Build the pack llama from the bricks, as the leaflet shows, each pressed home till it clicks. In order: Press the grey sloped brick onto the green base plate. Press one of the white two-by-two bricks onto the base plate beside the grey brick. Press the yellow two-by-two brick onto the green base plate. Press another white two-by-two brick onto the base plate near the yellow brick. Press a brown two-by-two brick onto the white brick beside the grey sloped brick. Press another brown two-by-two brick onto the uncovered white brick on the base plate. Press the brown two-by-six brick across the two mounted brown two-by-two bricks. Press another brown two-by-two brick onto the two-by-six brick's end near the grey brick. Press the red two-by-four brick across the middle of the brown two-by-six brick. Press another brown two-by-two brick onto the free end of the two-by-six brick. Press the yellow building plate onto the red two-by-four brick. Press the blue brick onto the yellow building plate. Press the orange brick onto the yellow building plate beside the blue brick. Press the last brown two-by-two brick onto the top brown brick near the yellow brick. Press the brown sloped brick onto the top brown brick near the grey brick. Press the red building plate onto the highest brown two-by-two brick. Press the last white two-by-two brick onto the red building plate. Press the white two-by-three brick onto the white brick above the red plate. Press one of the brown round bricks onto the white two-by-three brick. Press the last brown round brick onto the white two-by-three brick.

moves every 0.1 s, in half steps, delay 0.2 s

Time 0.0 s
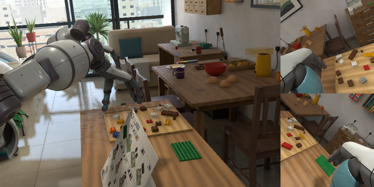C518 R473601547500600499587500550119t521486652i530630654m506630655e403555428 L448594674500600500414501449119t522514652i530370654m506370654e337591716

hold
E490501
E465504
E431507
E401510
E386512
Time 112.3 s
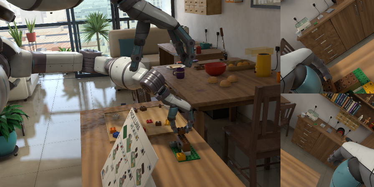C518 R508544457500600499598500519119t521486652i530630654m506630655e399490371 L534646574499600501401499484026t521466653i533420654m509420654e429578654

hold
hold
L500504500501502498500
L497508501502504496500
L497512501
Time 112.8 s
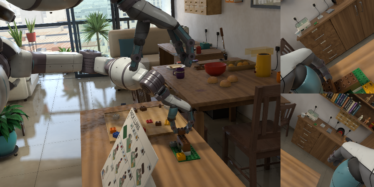C518 R508544457500600499598500519119t521486652i530630654m506630655e399490371 L534646574499600500401499484026t521466653i533420654m509420654e429579654

L501510503
L503510503
L505510504
L501512503
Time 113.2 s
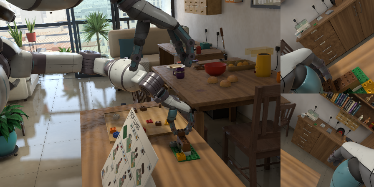C518 R508544457500600499598500519119t521486652i530630654m506630655e399490371 L534648574500600501401501486026t521466653i533420654m509420654e429580654

L500516500
L498518499
L497522501
L497522501
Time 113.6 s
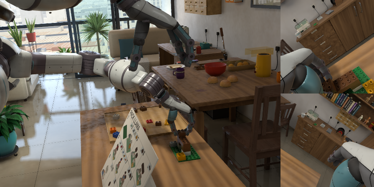C518 R508544457500600499598500519119t521486652i530630654m506630655e399490371 L534649574501600501401501486026t521466653i533420654m509420654e428581654

L497526501
L497528501
L502502501500500500500
hold
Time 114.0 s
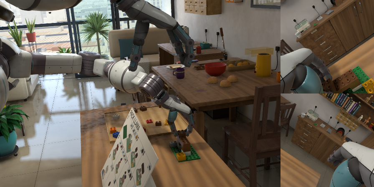C518 R507544457500600499598500519119t521486652i530630654m506630655e399490371 L534650574501600501401501486026t521466653i533420654m509420654e428581654

hold
hold
hold
hold
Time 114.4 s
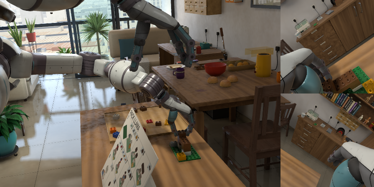C518 R508544457500600499598500519119t521486652i530630654m506630655e399490371 L535649574501600501401501486026t521466653i533420654m509420654e428581654

R502502501 L498502499t502481495i499509498m499510497
Lt501494499i500503500m500504499
Lt500501500i500500499m501500500
Li500500499m500499500
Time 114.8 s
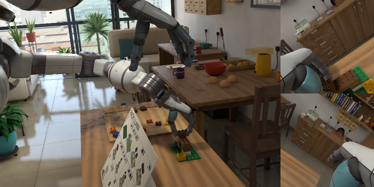C518 R508544457500600499598500519119t521486652i530630654m506630655e399490371 L535649574501600501401501486026t521466653i533419654m509420654e428581654

L498502499i500499500
L498498499t500500499i500499500m500499499
L500488500t500503500i500497500m500497499
L499476502500502500500t500507500i500492500m500491499
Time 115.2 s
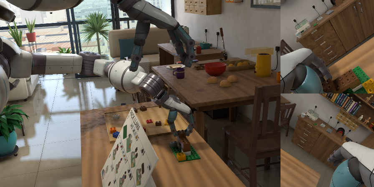C518 R508544457500600499598500519119t521486652i530630654m506630655e399490371 L535650574501600501401501486030t521468653i533418654m509418655e428582654

L494458508500508500500t500510500i500489500m500489500
L483448518499514502500t500511501i500488501m500489501e478466528
L464452539499524502500t500511501i500489501m500490501e454462547
L450468556500530500500t500511500i500489500m500490500e432470561
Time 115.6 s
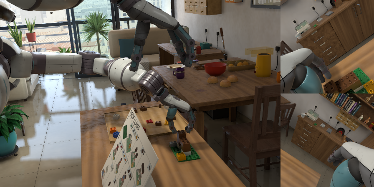C518 R508544457500600499598500519119t521486652i530630654m506630655e399490371 L534645575501600501401501488044t521474653i533410654m509410654e427580656

L441486565500534500500t500510500i500490500m500490500e420478564
L440498567499536502500i500494500m500493500
L443504566499536502500
L445512563497536501500
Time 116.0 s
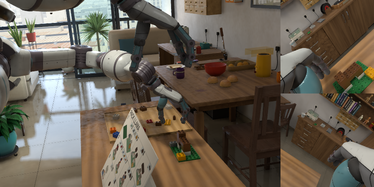C518 R508544457500600499598500519119t521486652i530630654m506630655e399490371 L525638585501600501400501508071t521488653i534395655m509397654e415573667

L446516559499536502500
L446518559499536502500
L448518560499536502500
L447522562499534502500e437490526
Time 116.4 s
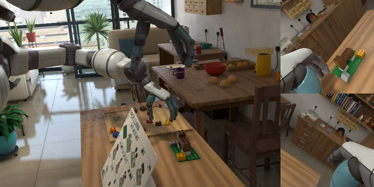C518 R508544457500600499598500519119t521486652i530630654m506630655e399490371 L514639596501600501405501531077t521491653i534393655m509393655e398571677

L447524562499534502500e442494521
L445528561499536502500e442498520
L445532563499536502500e447504515
L445536563499534502500e450506512
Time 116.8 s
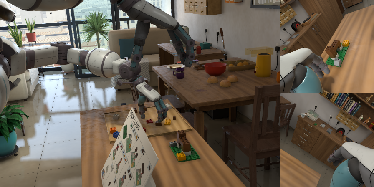C518 R508544457500600499598500519119t521486652i530630654m506630655e399490371 L503643608501600501416500553078t521491653i534393655m509393655e385570682

L451534554499528502500e458506509
L459536545499522502500e471506506
L473530529499514502500
L486522516
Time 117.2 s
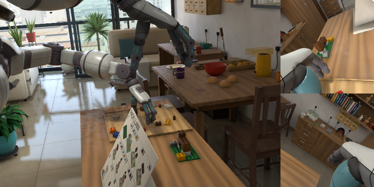C518 R508544457500600499598500519119t521486652i530630654m506630655e399489371 L491650622501600500433500574078t521491653i534393655m509393655e374570685

L496512505
L499504502
hold
hold
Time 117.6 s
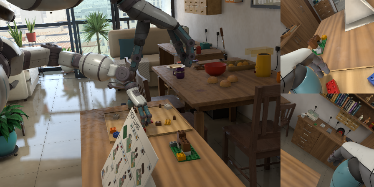C518 R508544457500600499598500519119t521486652i530630654m506630655e399489371 L487655626500600500438500578078t521491653i534393655m509393655e371571686

L500508500
L500518500
L500532500
L500540500
L500534500
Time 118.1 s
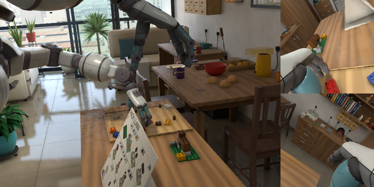C518 R508544457500600499598500519119t521486652i530630654m506630655e399489371 L487656627500600500438500578078t521491653i534393655m509393655e372572685

L499522502
L499510502
hold
hold
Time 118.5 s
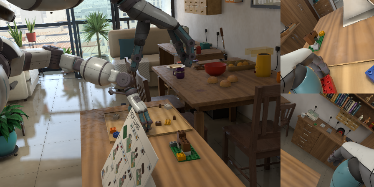C518 R508544457500600499598500519119t521486652i530630654m506630655e399489371 L487663627500600500438500578078t521491653i534393655m509393655e373575685

hold
L501498498t500497500i500501500m500502500
Lt500494500i500504500m500505500
Lm500505500
Lt500496500i500504500m500505500
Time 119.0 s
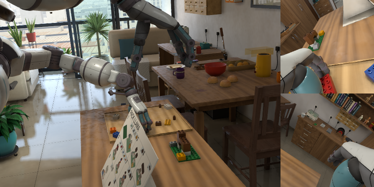C518 R508544457500600499598500519119t521486652i530630654m506630655e399489371 L487663627500600500438500578077t521490653i534393655m509393655e373575685

Lt500496500i500504500m500505500
Li500505500m500505500
Lt500497500i500505500m500505500
Lt500501500i500505500m500501500
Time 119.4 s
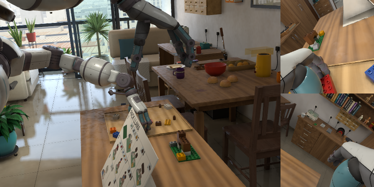C518 R508544457500600499598500519119t521486652i530630654m506630655e399489371 L487663626500600500438500578065t521484653i533398655m509400655e373575685

Li500505500
Lt500494499i500502499m500503499
Lt501482498i499505499m500508498
Lt502473496i499510499m499512497
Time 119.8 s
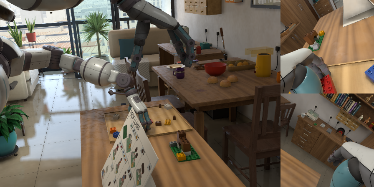C518 R508544457500600499598500519119t521486652i530630654m506630655e399489371 L487663626500600500438500578062t521485653i534403655m509402655e373575685

L500498500t502472496i499513499m499514497
L500488500t502472495i499515498m499515496
L503474497500498500500
L513454486500490500500
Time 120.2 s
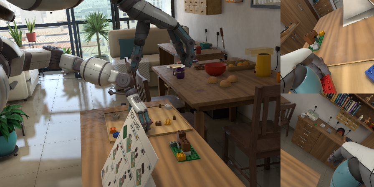C518 R508544457500600499598500519119t521486652i530630654m506630655e399489371 L487663627500600500438500578058t521481653i533403655m509403654e373575685

L524440472500480500500m500515497e511476501
L538440451502472501500
L549448437502466501500
L552460429500464500500
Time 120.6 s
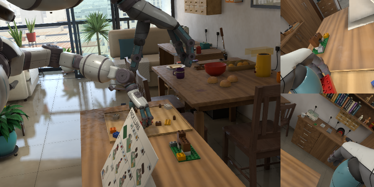C518 R508544458500600499598500519119t521486652i530630654m506630655e399489371 L489655624500600500432500574058t521482653i533404655m509404654e373572685

L554466430500464500500
L553472432500466500500
L553476434500466500500e568498476
L553482434500464500500
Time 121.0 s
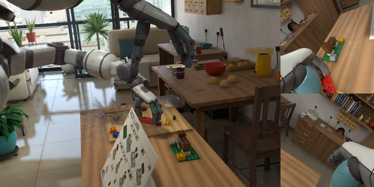C518 R508544457500600499598500519119t521486652i530630654m506630655e399489371 L500645610499600500416499554058t522482653i533404655m509404655e384570682

L553484434501464498500
L552486431501464498500
L552488431502464501500
L554492430502466501500e586508447
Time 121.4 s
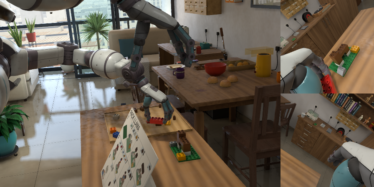C518 R508544457500600499598500519119t521486652i530630654m506630655e399490371 L511641597499600500405499531058t522482653i533404655m509404655e398571677

L558494428500466500500e589508440
L559498424500466500500e591510432
L558504423502466501500e589516427
L553506432503472499500e577514428
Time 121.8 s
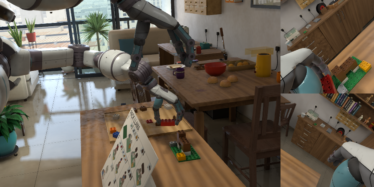C518 R508544457500600499598500519119t521486652i530630654m506630655e399489371 L523638582499600500400499507058t522482653i533404655m509404655e416573666

L542512442502478501500e562514438
L528514464500488500500
L514516480
hold
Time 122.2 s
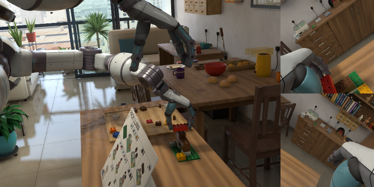C518 R508544457500600499598500519119t521486652i530630654m506630655e399489371 L534639568498600500401498486058t522482653i534404655m509404655e432575652

L501504498
L499502502501500498500
hold
hold
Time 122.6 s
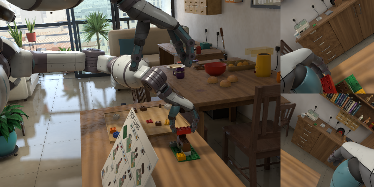C518 R508544457500600499598500519119t521486652i530630654m506630655e399490371 L536641566498600500401498484058t522482653i534404655m509404655e434577649

hold
L496504498501500498500
L494506499502502496500
L496510500
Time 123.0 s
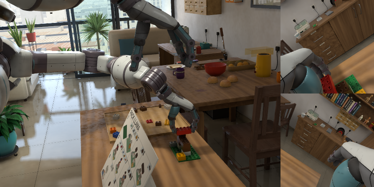C518 R508544457500600499598500519119t521486652i530630654m506630655e399490371 L536642566499600500401499484058t522482653i534404655m509404655e434577649

L500510500501500498500
L501514498
L500512500
L500512500
